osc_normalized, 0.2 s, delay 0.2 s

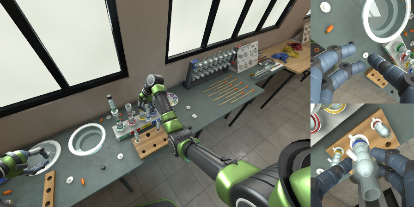R 655 -63 1029, -10 -7 -99, -17 -98 9, 21, tips 0 -19 144, 12 19 147, -12 19 146. L 389 429 1111, 37 -16 -91, 83 -38 41, 9, tips 0 16 145, 12 -17 147, -12 -2 144. Base. Camera 112 -13 1691, 66 -12 -74, -18 -98 0

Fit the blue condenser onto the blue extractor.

[0.173, -0.068, 0.285, 0.027, -0.002, -0.034, 0.90, 0.000, 0.000, 0.000, 0.000, 0.000, 0.000, 0.000, 0.000, 0.000, 0.000, 0.000, 0.000, 0.000, 0.000, 0.000, 0.86, 0.000, 0.000, 0.000, 0.000, 0.000, 0.000, 0.000, 0.000, 0.000, 0.000, 0.000, 0.000]
